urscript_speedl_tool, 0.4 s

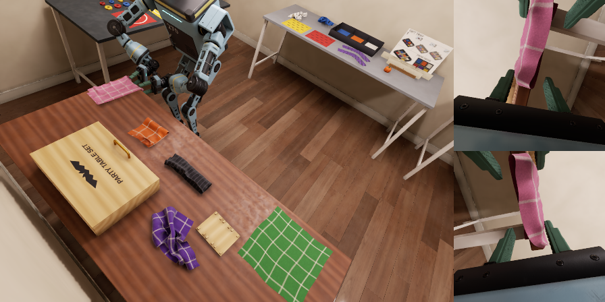R -421 1023 1321, -46 5 -88, -1 -100 -5, 52. L -347 1021 1253, -79 4 -61, 2 100 3, 52. Base. Camera 1005, 15 76 63, 98 -19 0

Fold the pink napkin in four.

speedl(in_tool([-0.002, 0.002, 0.015, -0.01, 0.02, 0.02]), a=5) # right
rq_move(134) # right
speedl(in_tool([-0.004, -0.002, 0.017, 0.00, 0.00, 0.00]), a=5) # left
rq_move(134) # left
set_base([0.000, 0.000, 0.000])
